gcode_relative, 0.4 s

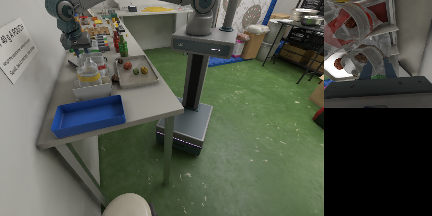R 537 -430 940, -26 -15 -95, 57 -82 -3, 28. Base. Camera 1029 191 1236, -69 -30 -66, -40 92 0

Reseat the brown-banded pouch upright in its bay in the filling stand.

G91 G1 X-0.5 Y-1.1 Z-2.2 A1.9 B2.5 C-2.5 S12.1
